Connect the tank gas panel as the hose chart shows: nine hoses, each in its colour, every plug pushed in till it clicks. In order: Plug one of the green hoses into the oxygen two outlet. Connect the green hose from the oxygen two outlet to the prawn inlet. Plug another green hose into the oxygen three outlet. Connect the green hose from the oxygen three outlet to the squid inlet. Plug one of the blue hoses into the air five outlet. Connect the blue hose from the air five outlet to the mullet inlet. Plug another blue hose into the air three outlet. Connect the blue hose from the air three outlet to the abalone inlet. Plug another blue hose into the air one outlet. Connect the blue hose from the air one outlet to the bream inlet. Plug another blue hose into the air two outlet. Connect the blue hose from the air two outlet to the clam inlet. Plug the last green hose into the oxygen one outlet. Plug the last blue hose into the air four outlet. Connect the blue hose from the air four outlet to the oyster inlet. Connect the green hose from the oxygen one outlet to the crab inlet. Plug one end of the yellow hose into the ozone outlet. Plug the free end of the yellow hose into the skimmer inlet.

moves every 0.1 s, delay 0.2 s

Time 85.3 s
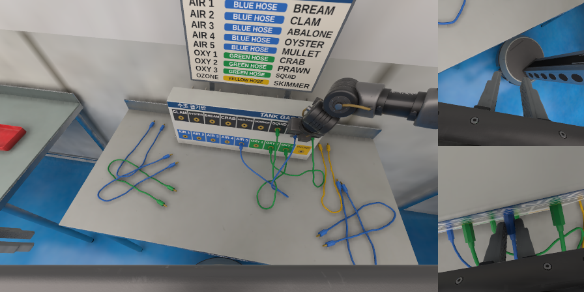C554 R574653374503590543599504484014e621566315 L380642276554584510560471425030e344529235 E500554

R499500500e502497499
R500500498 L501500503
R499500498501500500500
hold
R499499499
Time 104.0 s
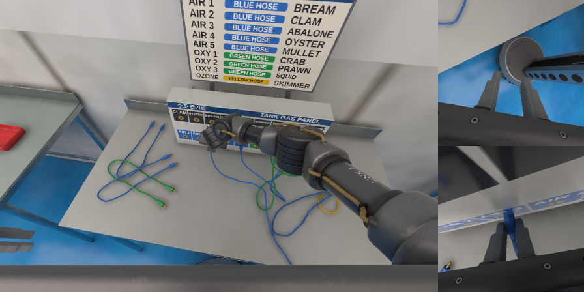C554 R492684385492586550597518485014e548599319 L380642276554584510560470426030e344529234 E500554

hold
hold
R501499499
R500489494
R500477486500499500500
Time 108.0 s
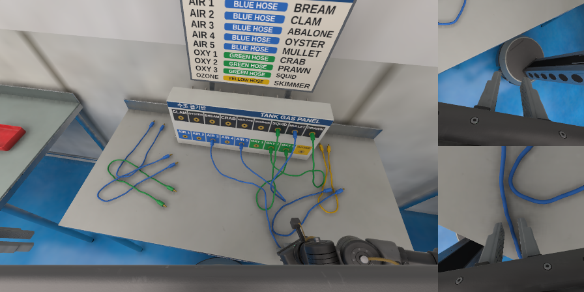C554 R555697280482596524589505545022e635614255 L380642276554584510560470426030e344529234 E500554

hold
R500500500500500500478
hold
hold
hold
hold
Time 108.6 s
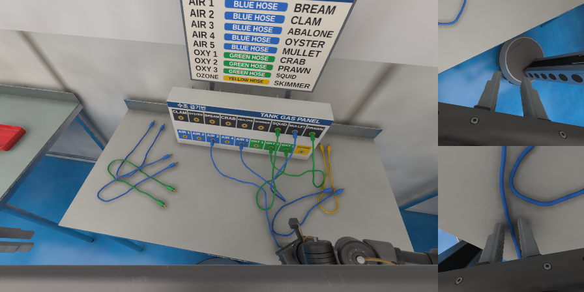C554 R555698280482595524589505545008e635615255 L380642276554584510560470426030e344529234 E500554

hold
hold
hold
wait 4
R500488506505501502500
R501476512510501505500
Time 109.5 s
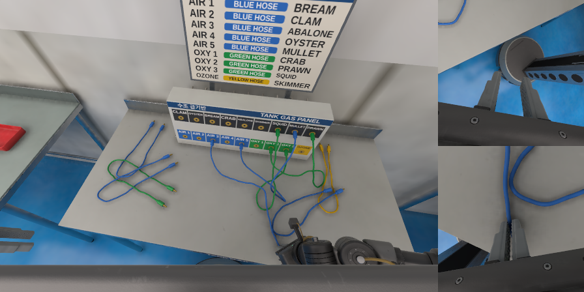C554 R555698280482595524589505545005e635615255 L380642276554584510560470425030e344529234 E500554

R502470514512501506500
R503468515512501506500
R504468517512500506500
R504470520512499506500
R504473523511497505500
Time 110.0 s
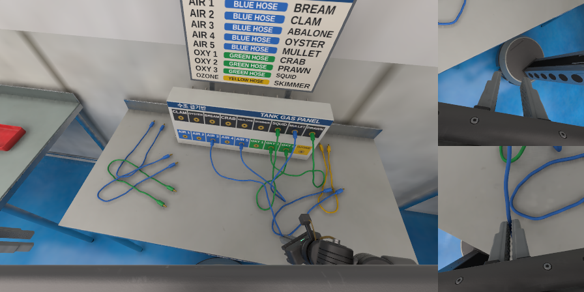C554 R556683288473587542589506545005e641609246 L380642276554584510560470425030e344529234 E500554

R504476526510496505500
R505480531507494504500
R506485533504491503500e513473528
R505490535502488502500e510473532
R504495536500486501500
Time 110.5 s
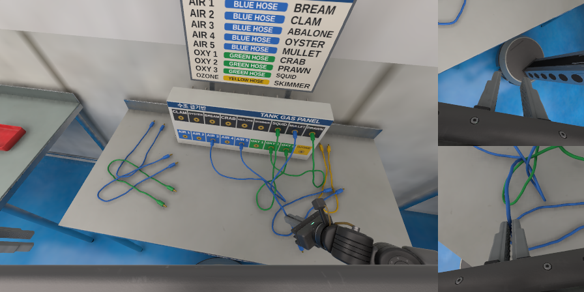C554 R558670303462577552584505555005e647599252 L380642276554584510560470425030e344529234 E500554

R497501533498484499500
R488505527497482497500
R478509514496483496500
R473512502496485496500
R471513495497487495500
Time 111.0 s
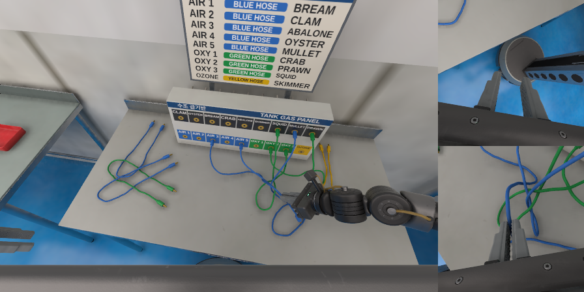C554 R554671318450579536564505577005e644595269 L380642276554584510560470426030e343529234 E500554

R471512491497489495500
R472512489497490496500
R473512489498491496500
R473512490498491496500e475512523
R473512490497490495500
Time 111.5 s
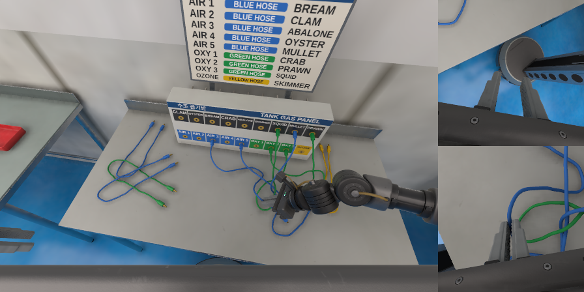C554 R538678314451585521547505588005e632604281 L380642276554584510560470425030e344529234 E500554

R473512490498490495500
R473512490498490495500
R473512490498490495500
R474511490499490495500
R474512490499490496500
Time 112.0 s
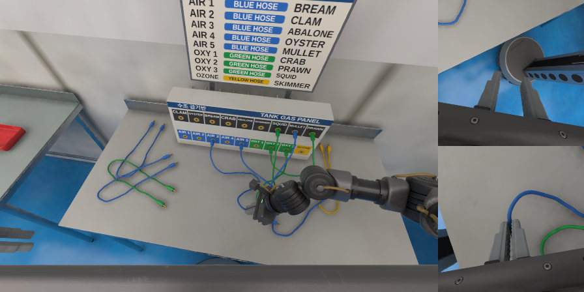C554 R523685308456589509529505595005e616611293 L380642276554584510560470426030e344529234 E500554

R473512490499490495500
R473512490499490495500
R473512491499490495500
R473512491499490495500
R474511491500490495500
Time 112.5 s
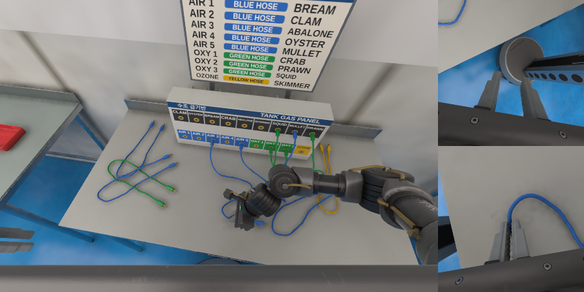C554 R509692303464593499511505599005e596616301 L380642276554584510560470426030e344529234 E500554

R476510491500491496500
R481508493500493496540e470501507
R489505496500496498540e482499505
R496501499500499500540
R501500499500500500540
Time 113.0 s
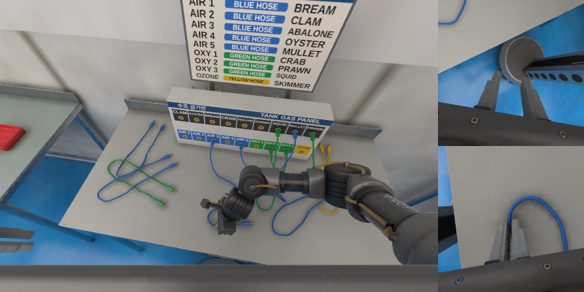C554 R498697299471595494497505600015e579618305 L380643276554584510560470426030e344529234 E500554

hold
hold
hold
hold
R500499501
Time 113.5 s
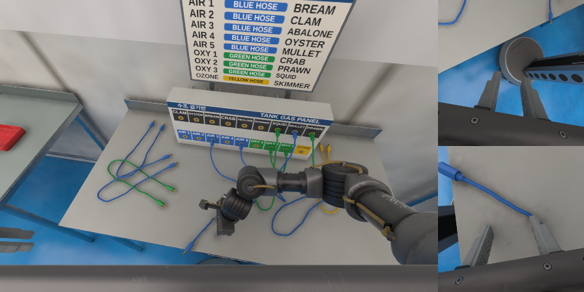C554 R498697299471595494497505600055e579618305 L380642276554584510560470425030e344529234 E500554

R503490501
R507480501
R508475502
R508474502
R508473501
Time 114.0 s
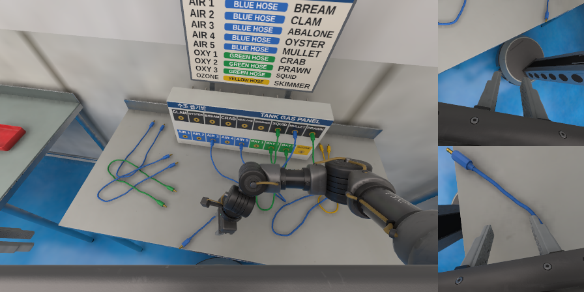C554 R500690299471595495498505600055e581614308 L380642276554584510560470425030e344529234 E500554

R508474501
R507477502e504480515
R506481501e502477517
R503489501e501485511
R501497500
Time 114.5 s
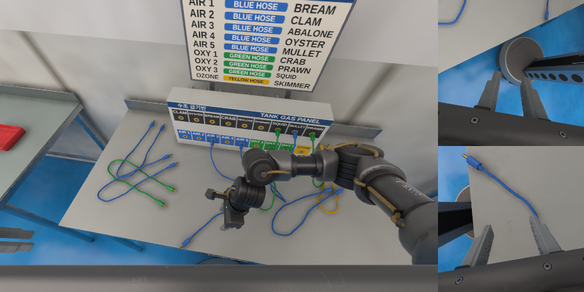C554 R504676300471595495498505600055e584605314 L380642276554584510560470425030e344529234 E500554

hold
hold
R499488493500498505475
R496478487499496509500
R481486485499486510500
R464500487499475509500
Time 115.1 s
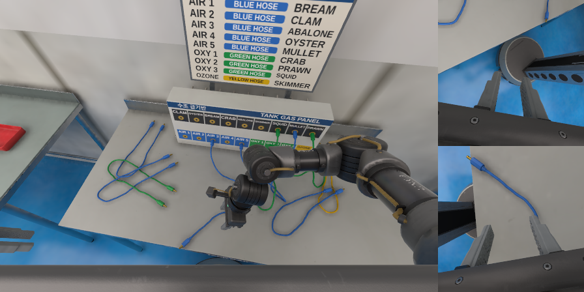C554 R504672298466594493495505600048e588603315 L380642276554584510560470426030e344529233 E500554

R457510491499470505500
R457515496500468502500
R462523495501471502500
R469529492500476504500
R480528491499485505500
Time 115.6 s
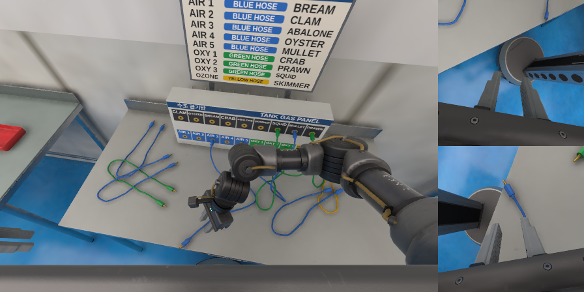C554 R484675293465590474448504585030e567606316 L380642276554584510560470426030e344529233 E500554

R491522492499493504500
R497512495
R500504499501499501500
hold
hold
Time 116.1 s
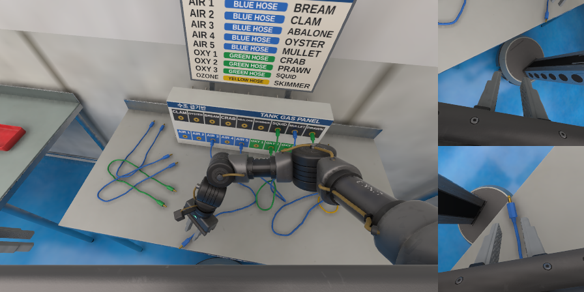C554 R476686289466587466432502573030e559610313 L379642276554584510560470425030e343529234 E500554

R494513495499501500496
R489525490499502499500
R490524490
R493516494e491505494
R496510496
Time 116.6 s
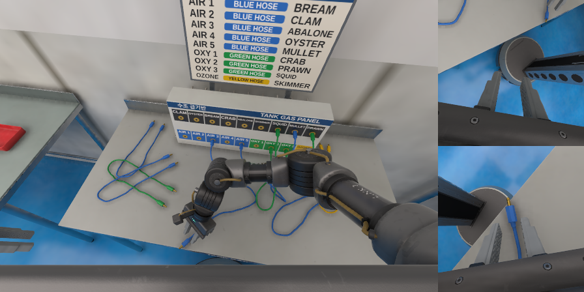C554 R473693286466587465432503574026e554614309 L379642276554584510560470426030e343529234 E500554

R498505498
hold
hold
R500500500500500500474
hold
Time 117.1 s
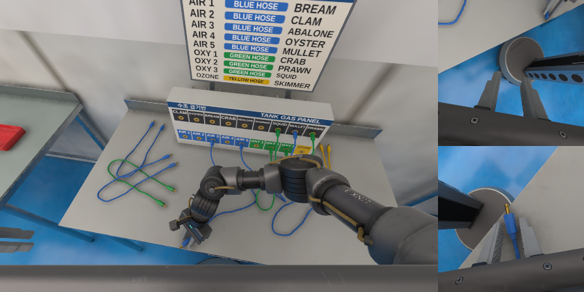C554 R472697285466588466433502574026e553615308 L380642276554584510560470426030e344529234 E500554

hold
hold
R501500500
hold
hold
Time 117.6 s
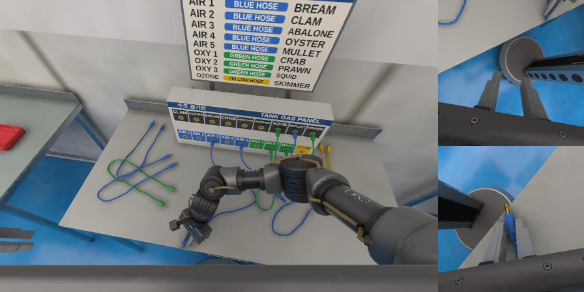C554 R472697285466588466433503574014e553615308 L380642276554584510560470425030e344529234 E500554

hold
R511492509500502500500
R520484518500506500500
R520477520499517500500
R516472517498528500500
R514470518498534499500
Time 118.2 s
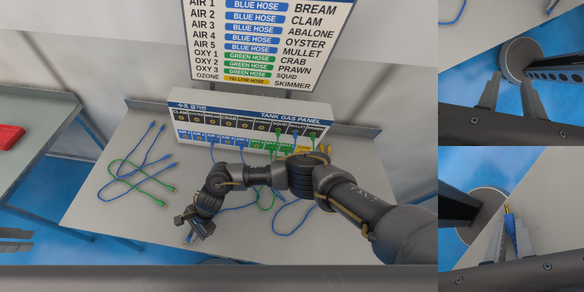C554 R477693290464588469438503579014e563613311 L380642276554584510560470425030e344529234 E500554

R514471522498535499500
R518472529497535500500
R522472535496535500500e534491501
R526472541496535500500e531487503
R528471545497535501500e529485503
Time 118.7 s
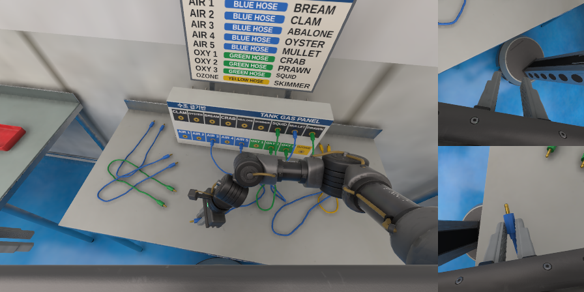C554 R486677303452587492497507600014e584612310 L380642276554584510560470425030e344529234 E500554

R529471546497535501500e527484504
R530471546497535501500e522482506
R530472546497535502500e519481506
R531472547498535502500
R531472546498534502500
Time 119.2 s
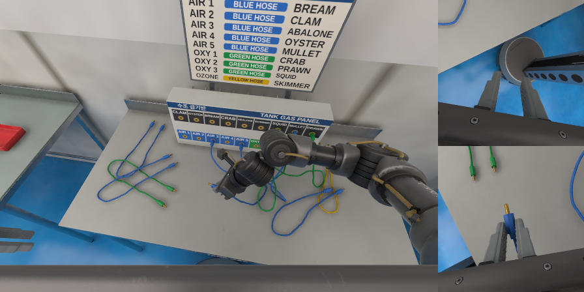C554 R502661328454586519559514580014e597602312 L380642276554584510560470425030e344529234 E500554

R531473546498535503500
R529478545499535503500e502473514
R527484545499535502500e496470517
R521495543499534501500e486482515
R514506540499531501500e478495511
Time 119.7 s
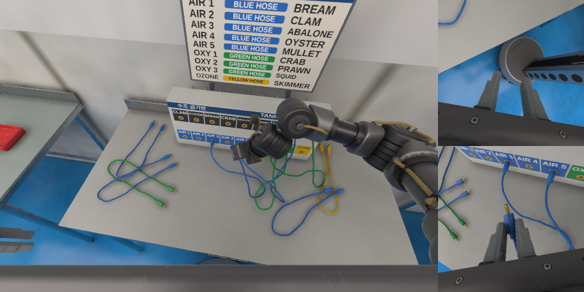C554 R518647353470585542594520526014e600589318 L379642276554584510560470426030e343529234 E500554

R507512531500522500500
R502512522500513500500
R500508511500506500500
hold
R501501499
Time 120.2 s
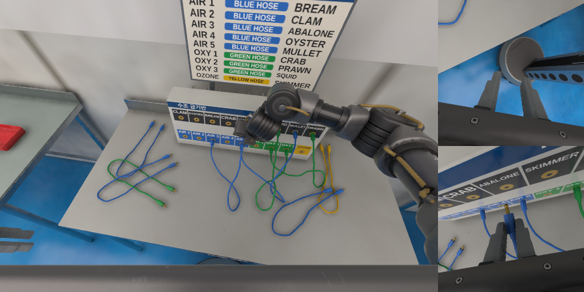C554 R524650370489586550596522485014e591589322 L380642276554584510560470426030e344529233 E500554

R500501499500500500500
hold
R500500500
hold
hold
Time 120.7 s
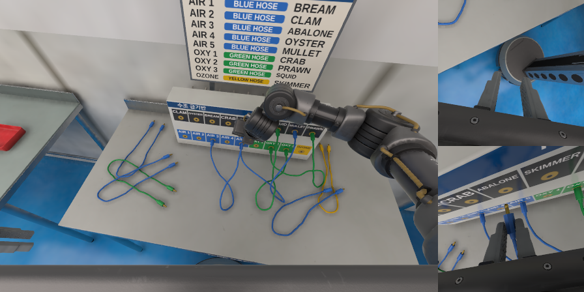C554 R523651371489586550596521484014e591589322 L380642276554584510560470426030e344529234 E500554

hold
hold
R501503502
R502506505
R502506506
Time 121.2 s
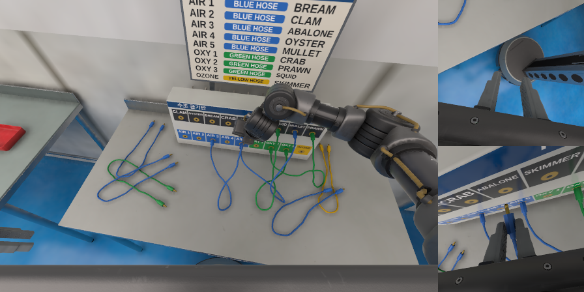C554 R524651371489586550596521484014e591589322 L380642276554584510560470425030e344529234 E500554

R502503507
R501501507
R501500507501500500500
R501499508
R502499509
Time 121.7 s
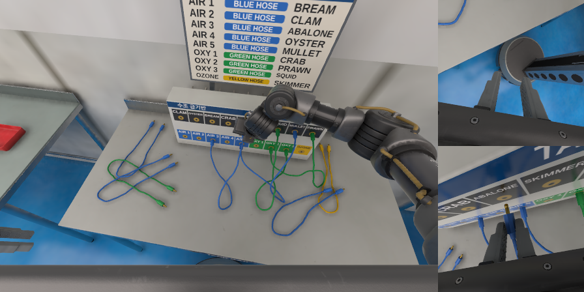C554 R524653375489586551596521484014e591590321 L380642276554584510560470426030e344529234 E500554

R502499510
R502500510
R502500512
R502500513
R503500513
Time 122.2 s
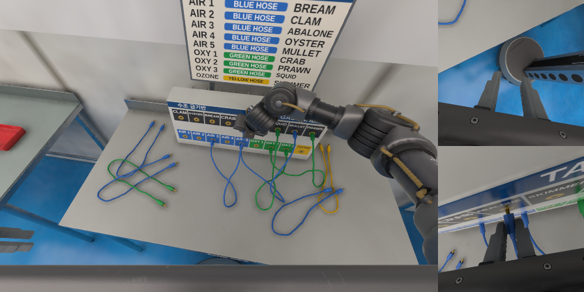C554 R525653380489586550597521485014e591589323 L380642276554584510560470425030e344529234 E500554

R503501515
R503501514
hold
hold
R501500504
R500500499
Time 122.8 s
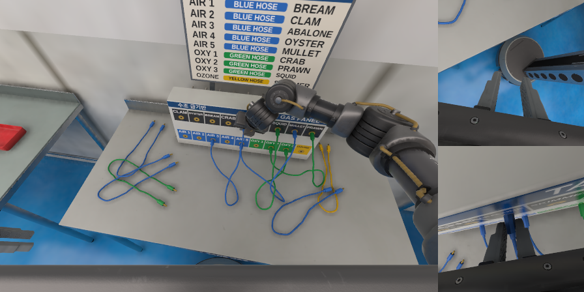C554 R525653382489586549597521485014e591588324 L380642276554584510560471425030e344529235 E500554

R500500498
R500500498e500497501
hold
hold
R500500500
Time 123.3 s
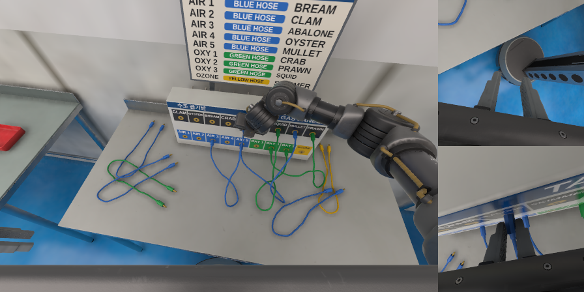C554 R525653380489585551596522485014e591588322 L380642276554584510560470425030e344529233 E500554

hold
hold
hold
R500500499500500500515
hold
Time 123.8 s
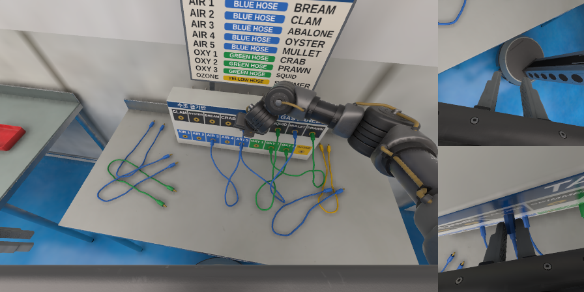C554 R525653380489585551596521485014e591588322 L380642276554584510560470426030e344529234 E500554

hold
hold
R501499500 L501500501
R504490495501498500500 L506504511501500500500
R509479487503495500500 L513509524502501501500
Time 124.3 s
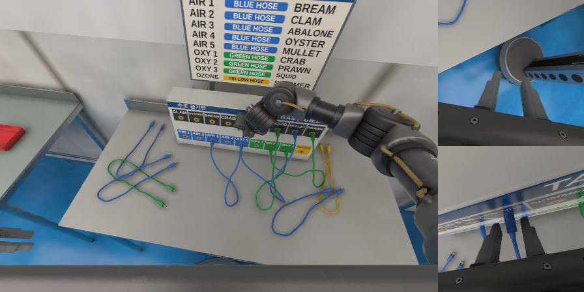C554 R525653380489585551596521485029e591588322 L380642276554584510560470425030e344529234 E500554

R521476478506490501500 L520513536502502502500
R532477470508485501500 L526516546503502502500
R539484464508486500500 L528517550503502502500
R542491459506489498500 L529517551503502502500
R541496457505491497500e552494461 L528518552504502502500
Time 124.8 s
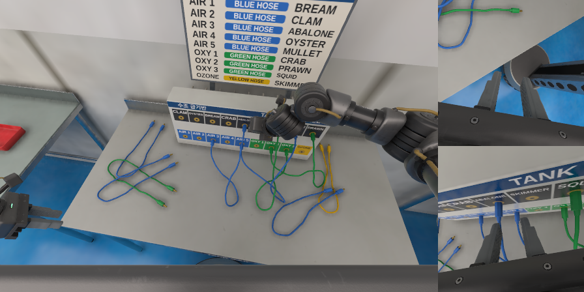C554 R540641364478579558597522508029e614586312 L392651299552585512558476422030e341550242 E500554

R540498456504492496500 L527519552504502502500
R540499456503493496500 L527519552504502503500
R541501456503493497500 L528518552504501503500
R542501456503492498500 L530517552504502502500e525538544
R542500456502491498500 L530518551504502502500
